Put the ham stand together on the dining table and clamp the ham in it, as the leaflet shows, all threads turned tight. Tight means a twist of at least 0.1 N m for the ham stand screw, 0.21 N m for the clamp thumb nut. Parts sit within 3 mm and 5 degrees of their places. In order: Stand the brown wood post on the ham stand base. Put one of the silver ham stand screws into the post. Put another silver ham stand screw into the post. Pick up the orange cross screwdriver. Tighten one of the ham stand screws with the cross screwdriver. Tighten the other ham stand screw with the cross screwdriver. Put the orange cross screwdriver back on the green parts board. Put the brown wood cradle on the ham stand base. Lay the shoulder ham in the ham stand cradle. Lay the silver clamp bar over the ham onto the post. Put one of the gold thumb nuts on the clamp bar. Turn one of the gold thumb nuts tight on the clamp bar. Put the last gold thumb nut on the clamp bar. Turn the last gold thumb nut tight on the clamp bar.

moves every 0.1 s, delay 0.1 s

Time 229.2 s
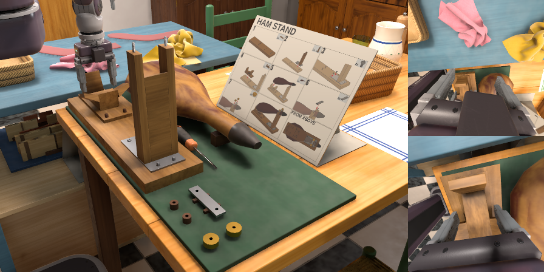C530 R422610524500600499583501556080e421493488 L414572579500600500595500530094e392458543

R526466489
R537474485
R545480481
R547483480
R548484480 L502501498500499500500
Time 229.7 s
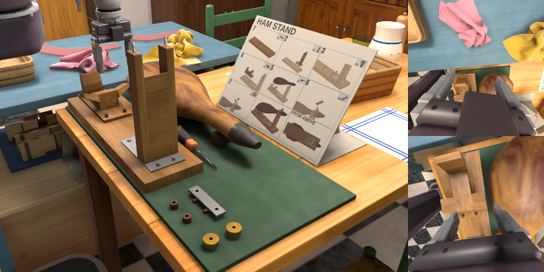C530 R445595515499600500583501556080e434480481 L414572579500600500595500530094e392458543

R547485480 L511511497497496499500
R547485479500500499506 L521522496495493497500
R548489479501500500500 L530532496493491496500
R548495478502500502500 L536538495492489495500
R547501477504500503500 L539540494491488495500
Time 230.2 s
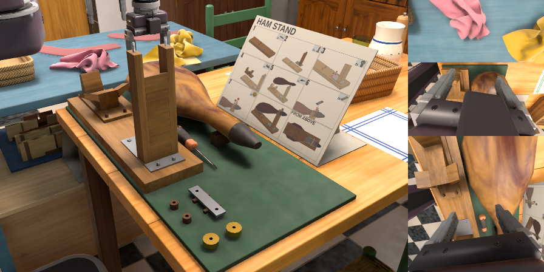C530 R468590506498600502583501556086e450475472 L426586578505599490590500543094e400472549

R546505475506500503500 L538540494492488495500
R545507474506500503500 L531537494494490495500
R544508475506500503500 L523533495496493496500
R543509476507500503500 L517531496498496497500
R540512477506500503500 L513531496
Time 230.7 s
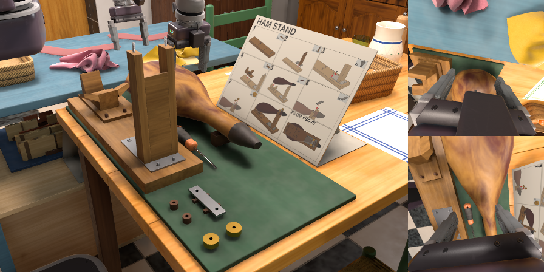C530 R495595493490598515583500556086e468481459 L442607575513597480582501557094e409493554

R530519481504500502500 L509528495
R520525486502500501500 L506522496500500499500
R511525491 L503511498
R506520495
R502510497 L499499499
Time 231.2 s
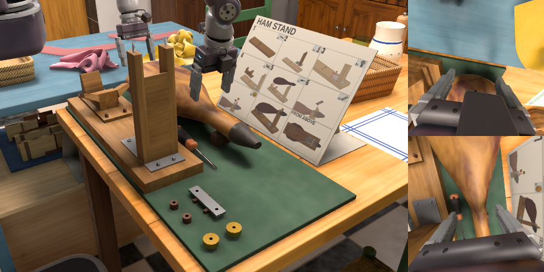C530 R504606488487598517582501557086e477494455 L445615574513597480582500557094e411502554

hold
hold
hold
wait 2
R499499500
R499498500 L500498499
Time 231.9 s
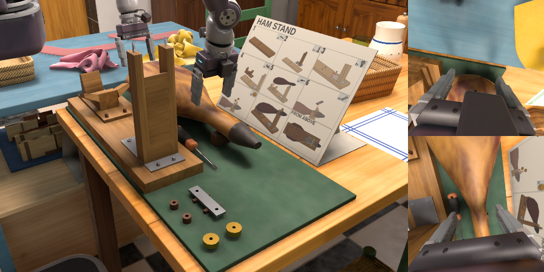C530 R504607487488598517583500556086e477494455 L445615574514597480582500557094e411502554

hold
R499499499
hold
hold
R498503501503500501500 L502504495
R497510505506500504500 L506510489
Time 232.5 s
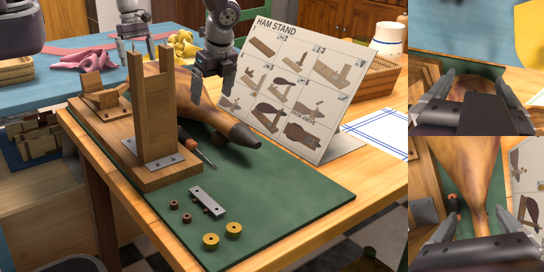C530 R504608488487597520583500556086e477495455 L446617573514597480582500557094e412503554

R496517507507500505500 L507516489
R495520508508500505500 L505519493
R495521508506500503500 L502521496
R494522507 L500521498
R494520506501500500500 L499519499500500499500
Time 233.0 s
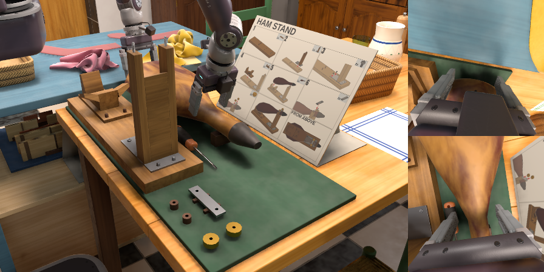C530 R501620493481594528582500557086e479507454 L448628570513597480582501557094e414513553

R495518505 L499516498498500498500
R497512503 L501511496496500496500
R498505501500500500460 L503505495493500495500
R499500499500500500460 L503500495492500494500
R499499499500500500460 L502499495493499494500
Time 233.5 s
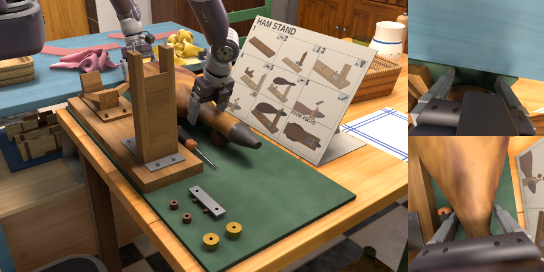C530 R501624494480594528582500557073e479513456 L449632569520594471583500556094e411522554

R499499498501500500490 L501499496495499496500
R499499498501500500490
R499499498500500500490
hold
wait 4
L501499497
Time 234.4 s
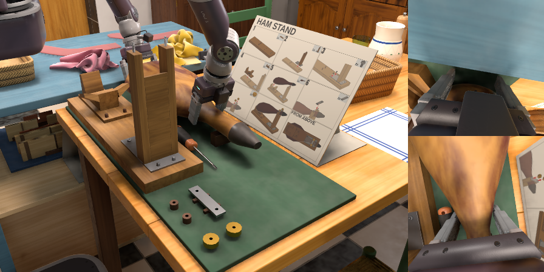C530 R501624494480594528582500557073e479513456 L449632568523591467582500557094e410523555

L502499495
L502499494
L503499494
L503499494
L502498494
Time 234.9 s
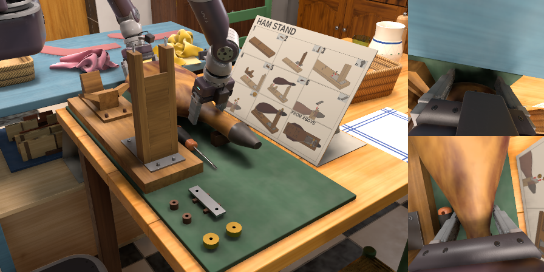C530 R501624494480594528582500557073e479513456 L451633566523591467582500557094e411523554

R499499499 L499499499
L499499499
hold
hold
hold
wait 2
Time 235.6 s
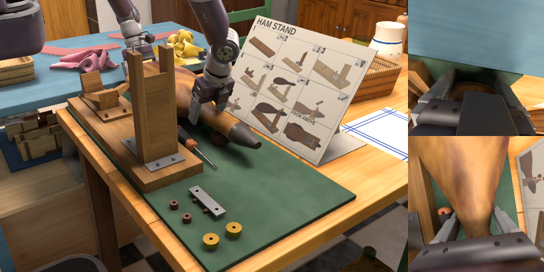C530 R501624494480594528582500557073e479513456 L451633566523591467582500557094e411523554

R498499500 L500498497
R497499502 L502498495
R496500504 L503498494
R495500505 L503498493
hold
hold
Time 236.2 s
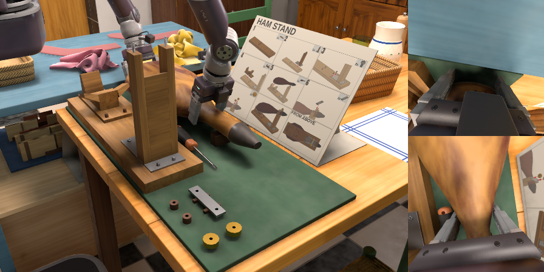C530 R501624494481594527582500557073e479513456 L451633566523591467582500557094e411523554

R496492504 L504492492499500500500
R497481502501500500500 L505483490
R498468501500500500500 L505473489498500499500
R498458502502500500500 L505466489498500498500
R496456501502499500500 L503466488498500498500
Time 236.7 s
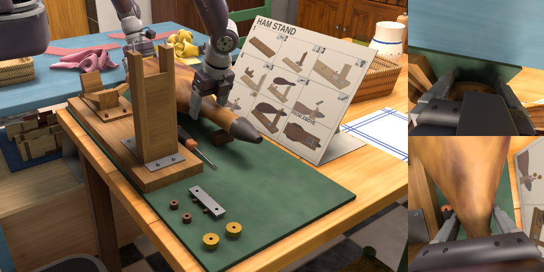C530 R501616493483596523583501556073e478503456 L452626564524590465583500557094e412515554

R497455501501500500500 L503466488497500498500
R497454502501500500500 L503467488496500498500
R497451502500500499500 L503467488496500497500
R494449501499500498500 L501466487495500497500
R492446501499500498500 L499465487494501497500
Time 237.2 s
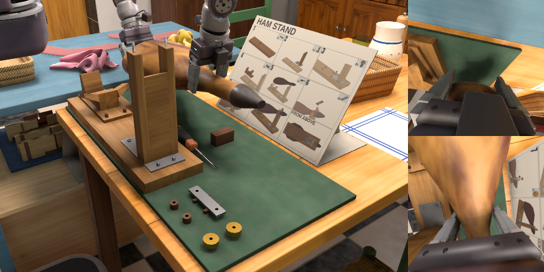C530 R500596490488598516583501556073e473483455 L452613561529587460582499557094e410503554

R490446500499499498500 L496466486494501496500
R488447498499499498500 L494468484494500496500
R485451496499499498500 L492470482494501497500
R483454493499499498500 L489473480494501497500
R481458492499499498500 L487476478494501497500
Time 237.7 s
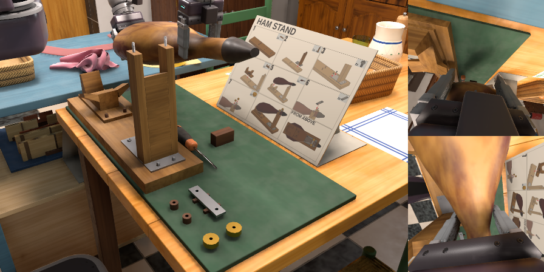C530 R494573485493599507583501556073e462463452 L447601555534581452582500557094e406493554

R479462491499499498500 L485478478494501497500
R478466490499499498500 L484480478495501497500
R477469490500499498500 L483482477495501497500
R477473489500499499500 L482484477496501498500
R477477488500499499500 L482486477496501499500
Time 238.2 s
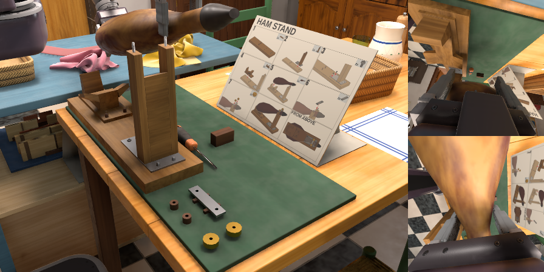C530 R482560477499600500583501556073e450450446 L437595544539575446582499558094e400487553

R477482488 L482488477497501499500
R477485488502499500500 L482489477497501499500
R476487488502499500500 L481489476
R475489489 L480491477
R475492489502499501500 L479493477498501500500
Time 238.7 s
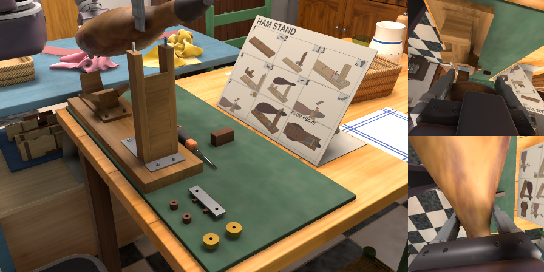C530 R471557468500600498583501556073e441444440 L426595535540573444582499557094e395484553

R475496490 L480496478
R478502492 L483501480
R484509495 L487508484
R489514498 L493513487
R495516502 L498515491
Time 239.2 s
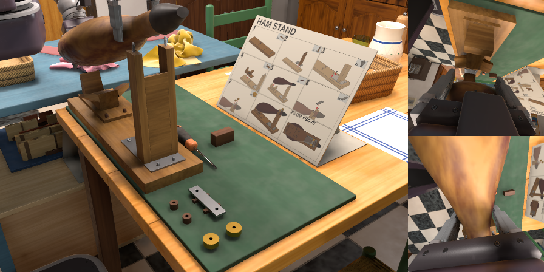C530 R463563463500600498583501555073e440445440 L419601529540572443582500557094e391490555

R497516504 L500515493
R497515504 L501514493
R497511504 L500511493
R497508504 L500507492
R497505504 L500504493
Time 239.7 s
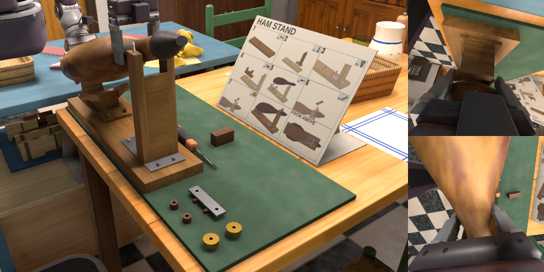C530 R463575463500600497583501555073e445452446 L418613529539572443582500557094e392501557

R497503504 L501502493
R498502504 L501501493
R498503504 L501501494
R498503504 L501501493
R498502504 L501501493
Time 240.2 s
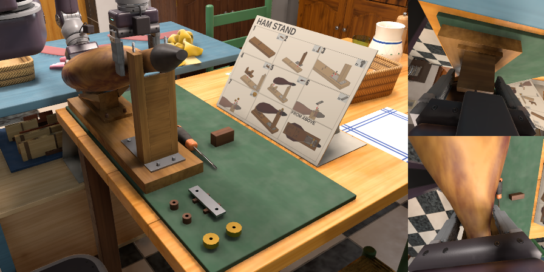C530 R463581463500600498583501555073e448457449 L418619529539572443582500557094e392507557

R497499504 L501499493
R497498504
hold
hold
L496498502
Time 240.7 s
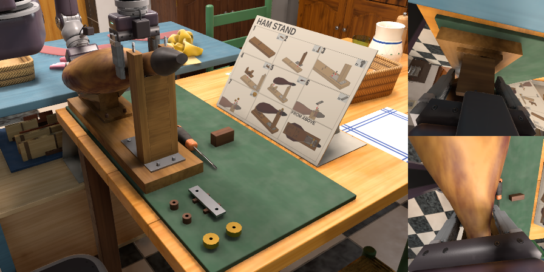C530 R463581463500600499583500556073e449457449 L418619529540572443582500557094e392508557

L493496505
L492495509
L492495510
L494497506
hold
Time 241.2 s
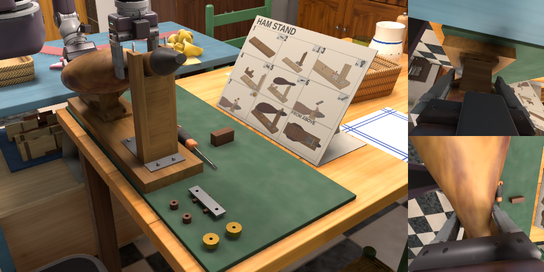C530 R462582465499600499583501556073e449458450 L415618534539572443582500557094e388507560

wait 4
L500498498
hold
L500498498
hold
hold
hold
R500496500
R499497502
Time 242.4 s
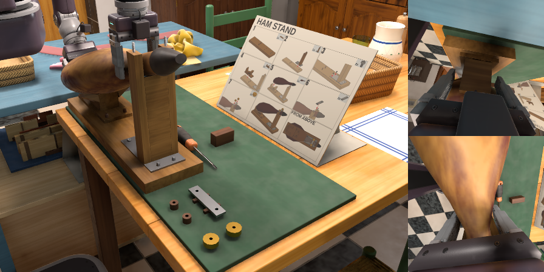C530 R462582465499600499583501556073e449458450 L415618533539572443582500557094e389507559

R498497503
R497498504
R496499505
R495499507
R499498501
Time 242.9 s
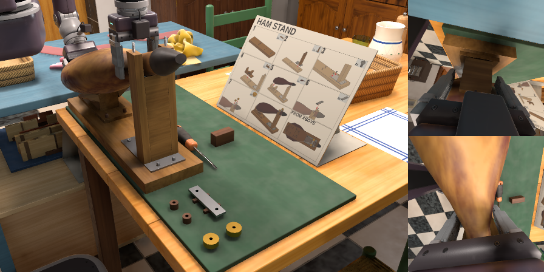C530 R462582465499600499582501557073e448458451 L415618533539572443582500557094e389507559

hold
hold
hold
hold
hold
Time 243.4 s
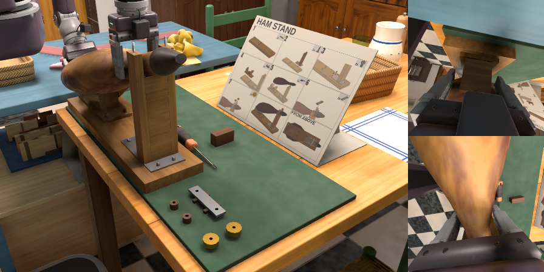C530 R462582465499600499582501557073e449458450 L415618533539572443582500557094e389507559

R499497501
R499496501
hold
hold
R499499499500500500500
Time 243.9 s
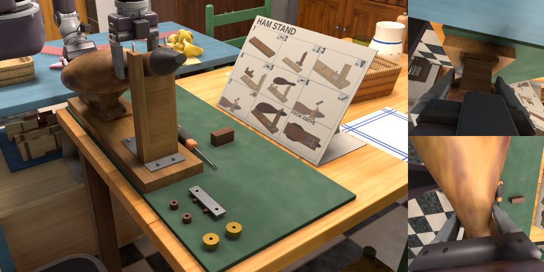C530 R462582465499600499582501557073e449458450 L415618533539572443582500557094e389507559

hold
hold
hold
R499499499500500500517 L494491507
R499497499 L488482515
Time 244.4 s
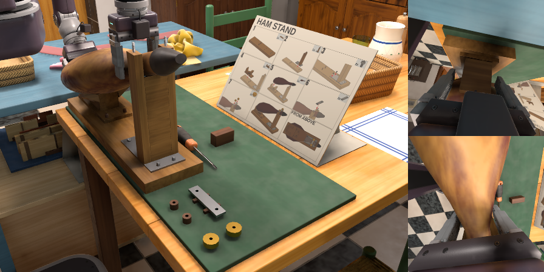C530 R462582465499600499582501557078e449458450 L414616535539572443582500557094e388506560

R499485500501500500500 L485477521
R499470501 L483474522
R499458502 L484473521503502502500
R499450501500500500460 L486473519506503504500
R502448496500500500460 L490475514510504506500
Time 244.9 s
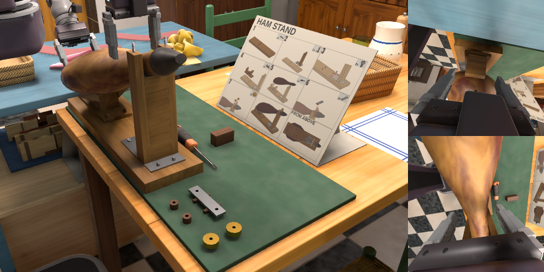C530 R462561466500600501582500557069e440446441 L405602548535577447584499555094e380492562

R507451490500500500460 L493477510514505507500
R517463477 L496478508515506508500
R525475465 L496478508515506508500
R529484458 L496478509515506508500
R531489456 L495477510515506508500
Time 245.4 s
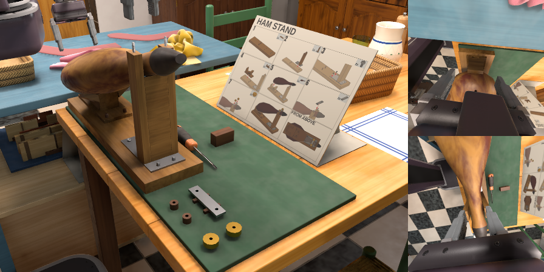C530 R472547453500600501582499557044e434438427 L403592552520592466589497546094e384472552

R532491456 L495477510515506508500
R531492456 L494478509515506508500
R531493455 L494478509515506508500
R531495455 L495479509514505508500
R531500455 L496482508512504507500
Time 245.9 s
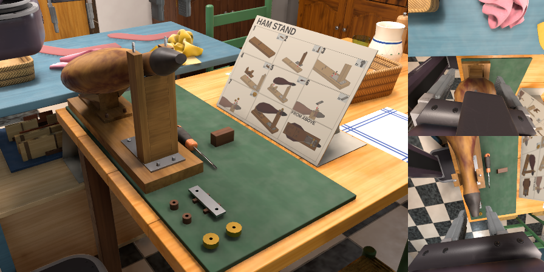C530 R491543428500600502582500557044e440438420 L400579559503600494594499535094e386457540

R531505455 L498487506509503505500
R530509455 L499493503
R530512456 L499498500501501501500
R529517457
R526523460
